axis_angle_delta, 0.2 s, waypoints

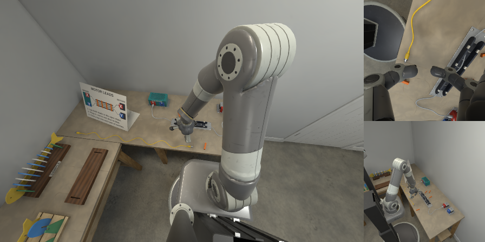R 375 196 927, 5 2 -100, 93 36 5, 24, tips 0 -25 158, 30 125 157, 0 22 161, -30 124 157. Base. Camera 8 167 1693, 52 8 -85, 15 -99 0

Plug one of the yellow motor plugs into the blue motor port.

position: -2.2 -1.8 -3.6; rotation: -0.02 0.11 -0.99 10.1; thumb: 0.0 0.0 0.0; index: 0.0 0.0 0.0; middle: 0.0 0.0 0.0; ring: 0.0 -0.1 0.0
base: 0.0 0.0 0.0
